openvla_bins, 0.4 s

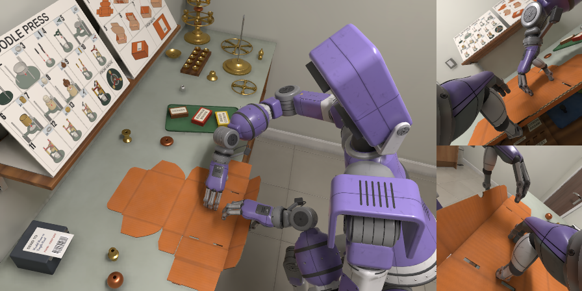R -3 184 1225, -9 72 69, -25 65 -71, 72, tips 16 2 124, 21 91 126, 3 89 125, -12 91 122. L 64 234 1102, -51 50 70, 80 58 17, 78, tips 13 2 124, 21 -91 126, 4 -91 125, -12 -92 122. Base. Camera 1000, 8 -71 -69

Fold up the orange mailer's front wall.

128 128 128 128 128 128 196 128 129 128 129 128 128 129 129 127 128 128 128 94 115 127 128 128 128 156 128 125 128 128 128 128 128 128 128 128 128 128 128 128 128
